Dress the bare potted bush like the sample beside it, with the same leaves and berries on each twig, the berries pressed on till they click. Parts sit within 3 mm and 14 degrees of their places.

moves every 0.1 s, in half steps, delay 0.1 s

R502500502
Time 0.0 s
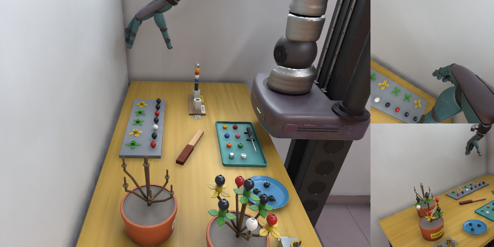C533 R471566462500600500400500501096t515488623i521606624m504606625r487607622l472604602e576476447

Rm500498500
Ri498500500m500481499r500489501l500498501
Ri496500500m500456485r500458494l502476507
R502498500i495500500m502445462r502437467l506446496
Rm502460457r503450448l507440468
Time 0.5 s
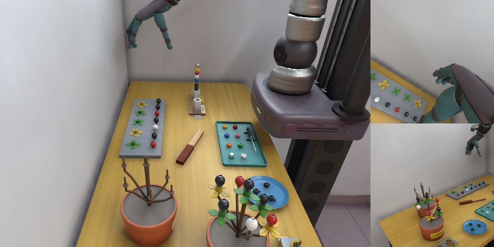C533 R471566462500600500400500501091t515488623i519605624m504583622r487589622l472597606e576476447

Ri498500500m502483470l505463455
Rr501497480l501490465
Rm500499494l500500486
Rt500501500i500499500m500500495r500501495l500501494
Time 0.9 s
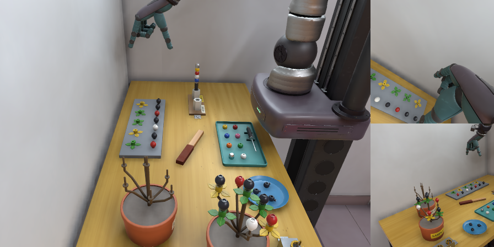C533 R471566462500600500400500501071t515488623i515605624m506543579r490539571l479538566e576476447

R498500488500502500500t500512501i500489501
R493500470500506500500t500515501i500487501
R489508452500512500500t500515501i500485501
R486522440500520500500t500513500i500486500
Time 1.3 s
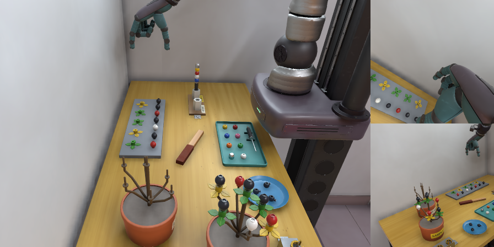C533 R470566460500600500400500502056t515498624i515595625m506543574r490540566l478539560e576476447

R486532436500524500500t500513500i500487500
R484540434500526500500t500513500i500488500
R484544436500530502500t500511500i500488500e449504539
R484548436500532502500t500509500i500488500
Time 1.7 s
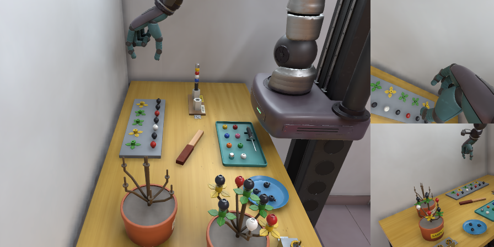C533 R468571449501600500401501514032t515514624i515578625m506543574r490540566l479539560e573476453

R482556433500536502500t500509500i500495500
R480564427500542502500t500502500i500496500
R480574423500546502500t500503500
R480584421500548504500t500503499i500495499
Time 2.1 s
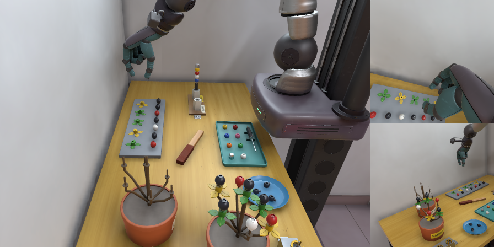C533 R465580438501600500406501534017t515524625i516569625m506543574r490540566l479539560e559478458

R482592425500548504500t501514496i501486496m500500498r500500498l500500498
R484600434500546502500t500504499i500496499m500501500r500500499l501500500
R489600450500540502500t501510498i501491498m500500498r500500498l501500498
R495592468500528500500t499494502i499508502m500500501r500500501l500500501e403558465
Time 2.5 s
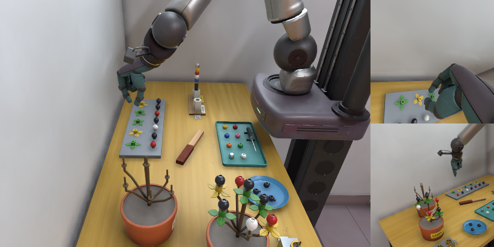C533 R461596425500600500419500559003t516533622i516559623m506543573r490540565l479539559e535486455

R498568484500518502500e435544478
R500538496
Rm500500501
R502502502500500500500
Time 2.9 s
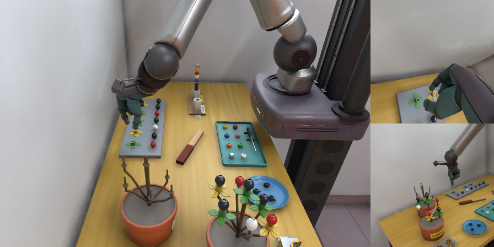C533 R460609420500600500428500569012t515528624i515565625m506543574r490540566l478539560e522494450

hold
hold
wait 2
R504496502
hold
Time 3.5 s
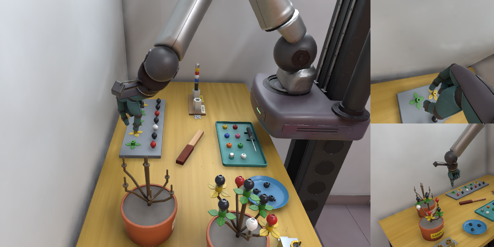C533 R460610420500600500428500569013t515527624i515566625m506543574r490540566l478539560e522494450

hold
hold
R502498502
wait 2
R502526502
R502554502
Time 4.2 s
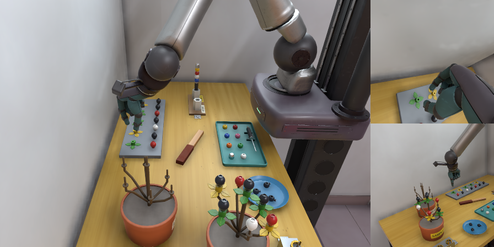C533 R461609420500600500428500569013t515527624i515566625m506543574r490540566l478539560e522494450

R502578502
R502578502
R502554502
hold
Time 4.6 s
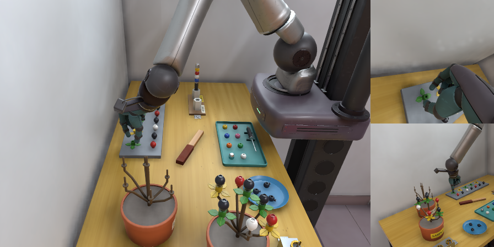C533 R461622420500600500428500569013t515527624i515566625m506543575r490540566l478539560e516499447

R502506502
R502500502
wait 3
R500498500
hold
hold
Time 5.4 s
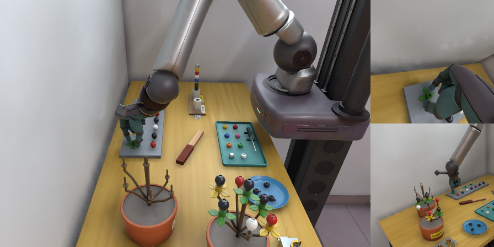C533 R460624420500600500428500569013t515527624i515566625m506543575r490540566l478539560e514501446

R502500500
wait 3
Rt500506500i500497500
R502498502
Ri500496500
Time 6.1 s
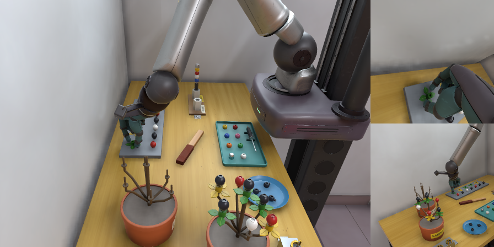C533 R460624420500600500428500569011t515528624i515566625m506543574r490540566l478539560e513502446

Rt500504500i500496500
Rt500504500i500496500
Rt500504500i500496500
Rt500499500i500496500
